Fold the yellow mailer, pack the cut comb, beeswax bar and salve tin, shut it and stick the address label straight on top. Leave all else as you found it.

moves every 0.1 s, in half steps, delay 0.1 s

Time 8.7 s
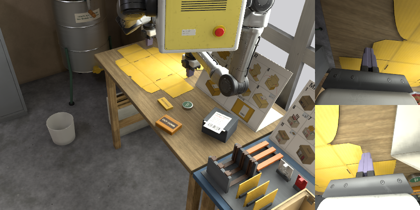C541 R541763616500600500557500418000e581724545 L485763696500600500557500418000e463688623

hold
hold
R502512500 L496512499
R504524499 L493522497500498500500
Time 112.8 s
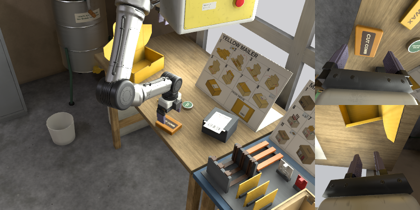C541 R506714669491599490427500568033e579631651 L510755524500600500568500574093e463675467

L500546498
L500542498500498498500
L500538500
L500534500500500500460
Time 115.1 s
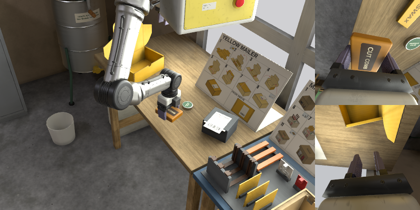C541 R506714668491599490427500568033e580631651 L509744527501600500571500571075e458675468

L449486613500548500500
L450496617500552500500e448538608
L450498615500552500500e449530612
L450498615500552500500e452520607
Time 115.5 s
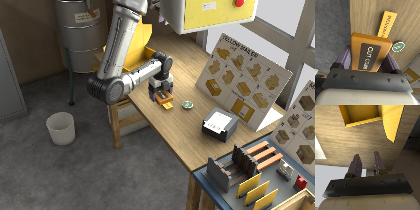C541 R506714669491599490427500568033e580631651 L498742551500600500592500540075e447683490

L450498615500550500500e456512606
L450498615500550500500
L447498614500552500500
L447498614502552500500
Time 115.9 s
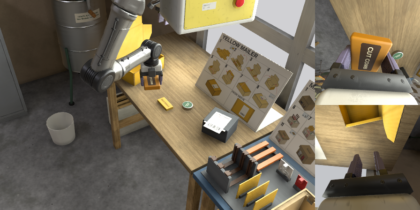C541 R506714669491599490427500568033e580631651 L487742576500600499600500502075e439684513

L450498615502550500500
L452498615500550500500
L450498615500552500500
L450498615502552500500
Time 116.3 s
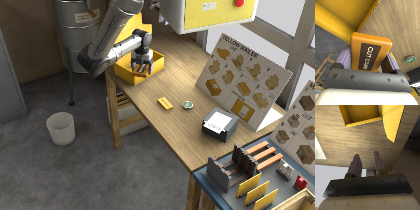C541 R506714669491599490427500568033e580631651 L476742601500600499593500464075e434680535

L449498613502552500500
L454496607500548500500
L470496566500528502500
L489498522502510502500
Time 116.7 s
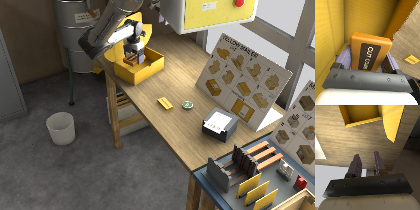C541 R506714669491599490427500568033e580631651 L466742622500600499576499435075e433676551

hold
L501500496500500500500
L500502502
L500528500
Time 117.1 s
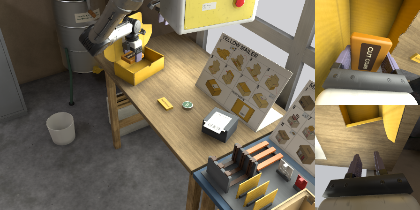C541 R506714669491599490427500568033e580631651 L465742625500600500573500432075e433675553

L500556498
L502568498
L502566500
L500564500
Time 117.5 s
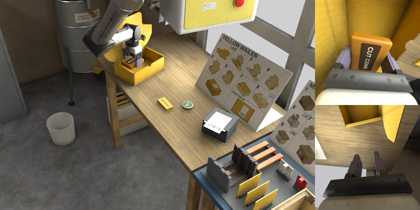C541 R506714669491599490427500568033e580631651 L465752625500600500573500432075e438677554

L500560498
L500546498
L500530500500500500510
L498514500
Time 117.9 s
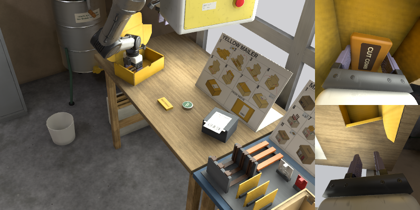C541 R506714669491599490427500568033e579631651 L465765625500600500573500432075e444680556

hold
hold
hold
hold
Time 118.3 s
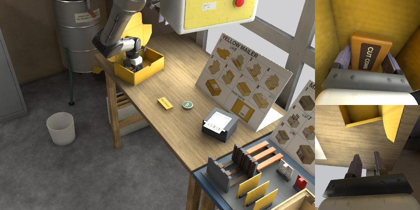C541 R506714669491599490427500568033e580631651 L465767625500600500573500432083e445680557

hold
hold
L500458500
L500416500
L500400498500498500500
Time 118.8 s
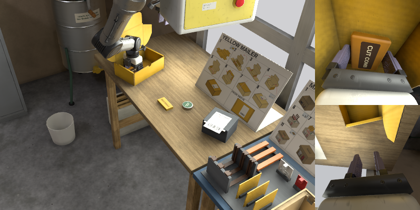C541 R506714669491599490427500568033e580631651 L465763625500600500573500432085e443680556

L508404489500494500497e454482481
L528430459500476500500e468496463
L545460428498458500500
L560484405498448498500
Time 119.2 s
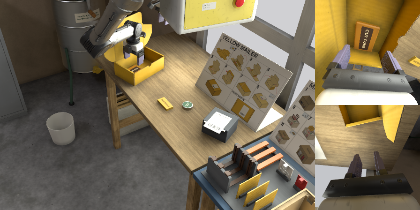C541 R505714669491599490427500568033e580631651 L469743619500600501581501442082e434678546

L565496402500446500496
L565500400500444500500
L565500400500442500497
L565502400500444500500
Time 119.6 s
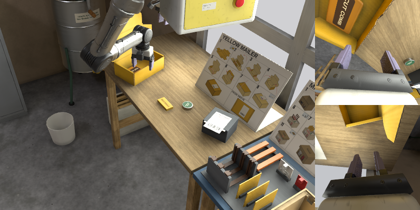C541 R506714669491599490427500568033e580631651 L483741598500600500598500479075e440685528

L565502402500444500500
L565502402498444498500
L563502403498444500496
L560510407500448500500
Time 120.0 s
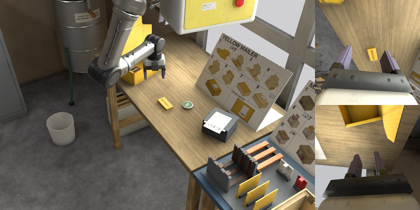C541 R506714669491599490427500568033e580631651 L497742577500600500598500522071e451689508

L553522416500454500500
L534546446500470500500
R500500500 L515564477500486500500e518500487
L503544495
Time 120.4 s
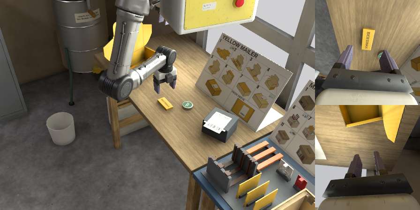C541 R506714668491599490427500568033e580631651 L507749562500600500587500549071e460689497

L500514500
hold
hold
L498520500500496500500
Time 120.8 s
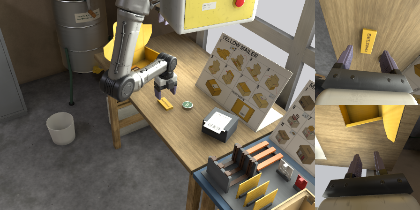C541 R506714669491599490427500568033e580631651 L507753561500600500587500550071e460689497

L498542500500494500500
L500546500500496500500
L500540500500496500500
L500538500
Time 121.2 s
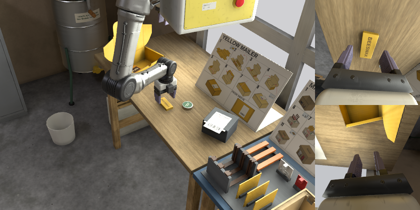C541 R506714669491599490427500568033e580631651 L507761561500600500585500553071e463690498

L500536500500500500460
L500524500500500500460
L500510500500500500460
L500504500
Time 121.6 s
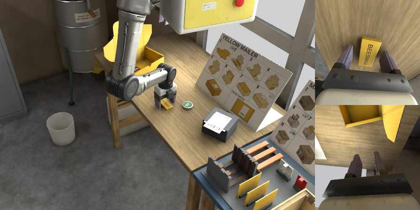C541 R506714669491599490427500568033e580631651 L507767561500600500585500553071e464690499

hold
L500500500500500500460
L500500500500500500460
L500500500500500500460
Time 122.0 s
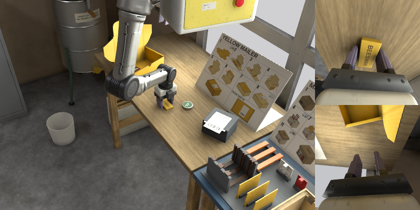C541 R506714669491599490427500568033e580631651 L507768561500600500585500553040e464691499

L500500500500500500490
L500500500500500500490
L500500500500500500490
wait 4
L500456500
L500414500e477490481
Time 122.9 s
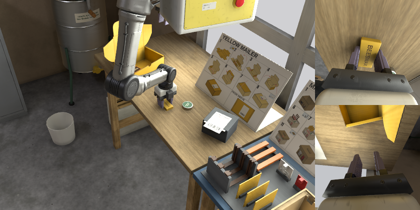C541 R506714669491599490427500568033e580631651 L507767561500600500585500553039e464691499

L498398500500502500500
L496404511500506500500
R500500500 L487428545500518500500
L473456581500534500500
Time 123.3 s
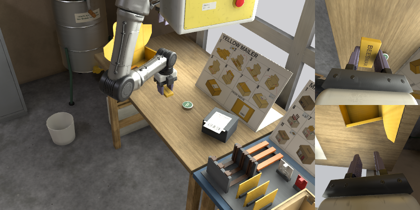C541 R506714668491599490427500568033e580631651 L506746563501600500587499550039e460689496

L464478605500544500500
L463492611500548500500
L465498611500550500500e465496613
L463498611500550500500
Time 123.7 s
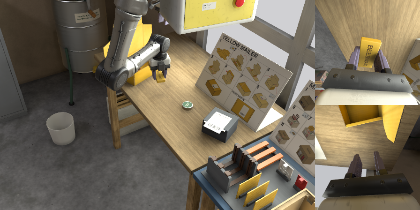C541 R506714668491599490427500568033e580631651 L498742588500600500599500514039e451690521

L462498614500550500500
L465500611500550500500
L465500611500550500500
L463498611500548500500
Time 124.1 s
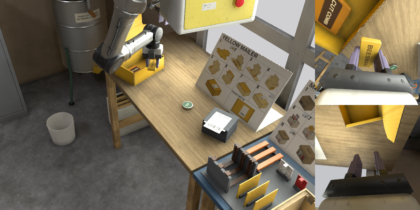C541 R506714669491599490427500568033e580631651 L489742613500600499597500476039e447685544

L463498611502548500500
L463498609502550500500
L463498611500550500500
L466498605500546500500
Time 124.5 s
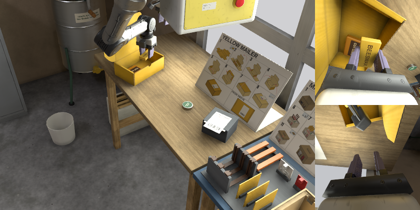C541 R506714668491599490427500568033e580631651 L481742638500600499581500442039e448677565

L478498564502528500500
hold
hold
L501500496
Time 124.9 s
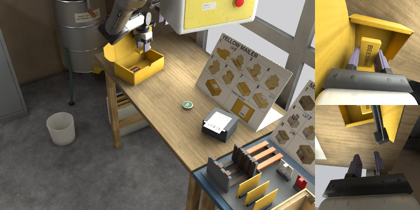C541 R506714668491599490427500568033e580631651 L478742646500600500573500432039e450674572

hold
hold
hold
hold
hold
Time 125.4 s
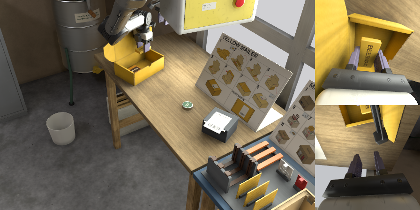C541 R506714669491599490427500568033e580631651 L478742646500600500573500432039e450674572

L500530500
L500560500
L504570497500502500500
L502568500
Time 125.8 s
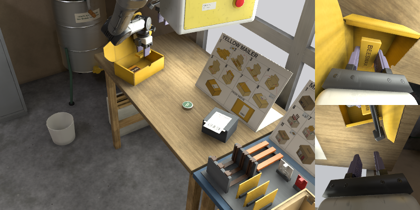C541 R506714669491599490427500568033e580631651 L478752645500600500573500432039e455675574

L500566500
L500560500
L500546500
L500530502500500500511
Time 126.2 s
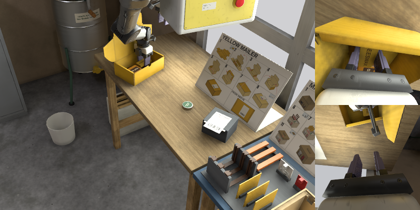C541 R506714669491599490427500568033e580631651 L478765645500600500573500432039e465674578

L498514502
L500504500
hold
hold
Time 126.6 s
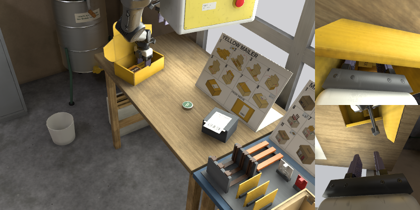C541 R506714669491599490427500568033e580631651 L478767646500600500573500432050e468674580

hold
L500462502
L500424500
L495406495500498502500e424500466
L503404491500496500504e433494474
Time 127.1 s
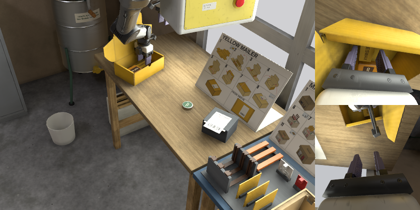C541 R506714669491599490427500568033e580631651 L478756645500600500573500432050e456675574

L521422468500482500500
L542454433500466500508
L558480406498454498500
L562494397498448498509
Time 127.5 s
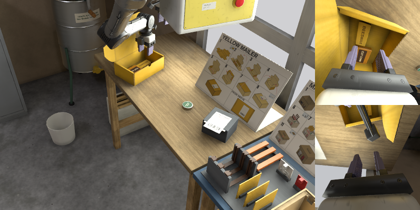C541 R506714669491599490427500568033e580631651 L483742638500600501581501442052e449677566

L563500399500448500500
L565502398500448500504
L564502396498448500500
L562502397498448500503
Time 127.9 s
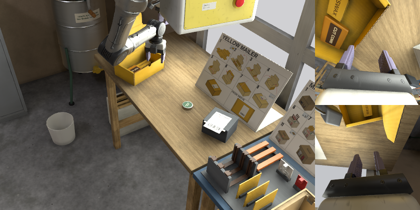C541 R506714669491599490427500568033e580631651 L499742613500600501598500482065e454688543

L563502399500448500500
L563502399500448500504
L565500398500448500500
L563500401500450500504e550510411
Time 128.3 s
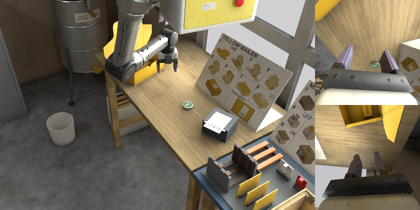C541 R506714669491599490427500568033e580631651 L512742591500600500598500522072e465694523

L563500399500450500500e550504411
L563502399498448500503
L561508403498450500500
L556514410500454500500
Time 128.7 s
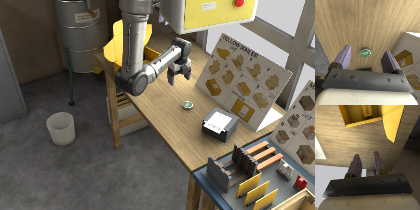C541 R506714668491599490427500568033e580631651 L527742569500600500582500558079e477693503

L540538435502468500500
L519564467500484500500e515494481
L505554491500494500500
L500522500
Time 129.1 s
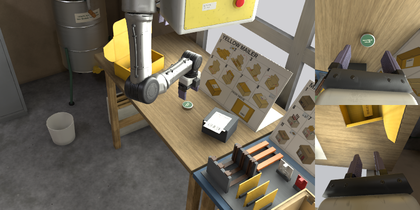C541 R506714668491599490427500568033e580631651 L534752557499600500568500573079e483691496

hold
hold
hold
hold
L500520502
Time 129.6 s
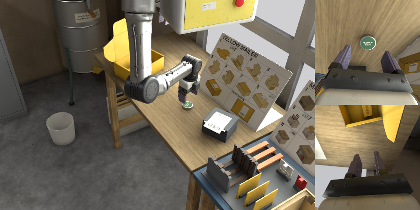C541 R506714669491599490427500568033e580631651 L534753557500600500568500573079e483691495

L498542502
L498546502
L500542502
L500538502
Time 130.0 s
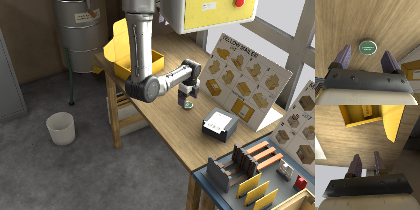C541 R506714669491599490427500568033e579631651 L534761558500600500568500573079e484692498

L500534500500500500460
L498524500500500500460
L500512500500500500460
hold
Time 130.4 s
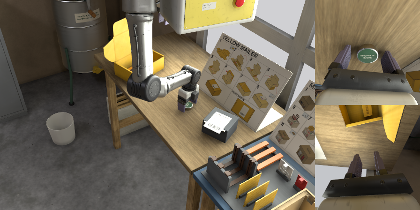C541 R506714669491599490427500568033e579631651 L534767558500600500568500573079e484692499

L500500500500500500460
L500500500500500500460
L500500500500500500460
L500500500500500500490
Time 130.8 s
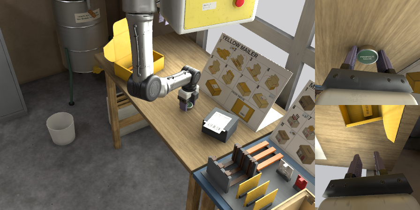C541 R506714669491599490427500568033e579631651 L534768558500600500568500573050e485692499

L500500500500500500490
L500500500500500500490
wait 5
L500456500e488498490
L500412500e482496479
L496396501e488494478
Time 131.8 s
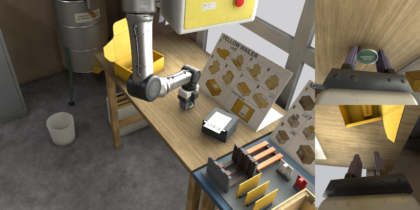C541 R506714669491599490427500568033e580631651 L534761558500600500568500573050e483692497

L494402511500502500500e492496491
L477428544500506500500e487506522
L456458578498510500500e480514554
L441480599498514500500e474516575
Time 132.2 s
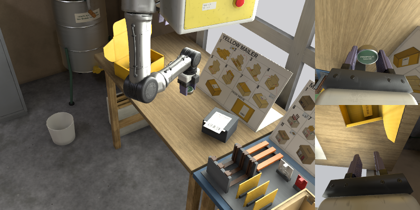C541 R506714668491599490427500568033e580631651 L530743564500600500570500571050e480693501

L440494605500514500500e469512582
L440500605500514500500
L440500605500514500500
L440498605502514500500
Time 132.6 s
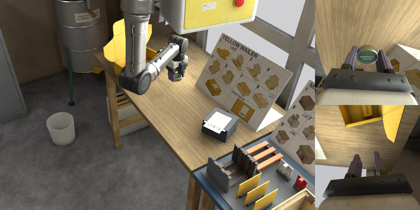C541 R506714668491599490427500568033e580631651 L518742584500600499577500564050e475695515

L442498605502514500500
L442500603500514502500
L440500603500514502500e470482590
L438498605502514500500
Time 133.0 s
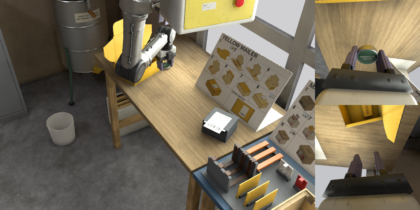C541 R506714669491599490427500568033e580631651 L504742609500600500584501554050e467692539

L438498603502514500500
L442500603500516500500
L447498596500514500500
L467496560
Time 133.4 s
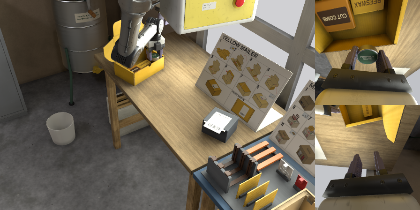C541 R506714668491599490427500568033e580631651 L490742632500600500590500544050e464686558

L489498518
hold
L502502498
L500500502500502500500
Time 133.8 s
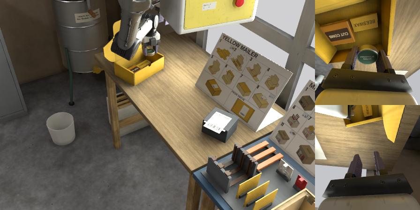C541 R506714668491599490427500568033e580631651 L488742637500600500590500543050e463685560

L500500500
L500500498500500500500
L500504498
L500528500
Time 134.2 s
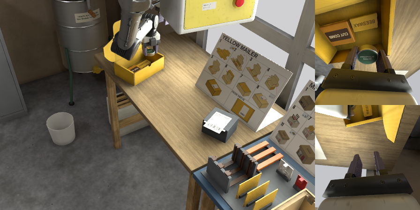C541 R506714669491599490427500568033e580631651 L487742637500600500591500542050e463685560

L502556502
L502568502
L500568500
L500566500
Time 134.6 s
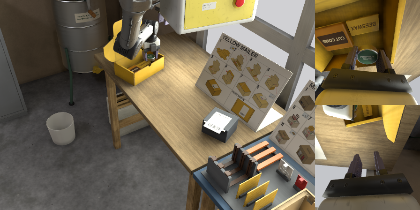C541 R506714669491599490427500568033e580631651 L488754637500600500591500542050e468685562

L500560500
L500546500
L498530502
L493514507
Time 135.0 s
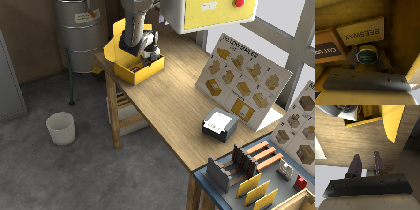C541 R506714669491599490427500568033e579631651 L488766637500600500591500542050e472683566

L488504514
L482500515
L482500515500500500510
hold
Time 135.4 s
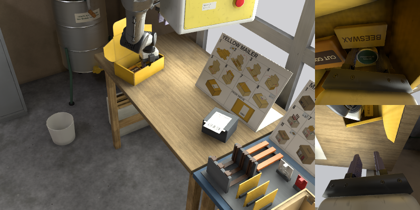C541 R506714669491599490427500568033e579631651 L485767640500600500591500542050e472681570

L498500502
hold
hold
hold
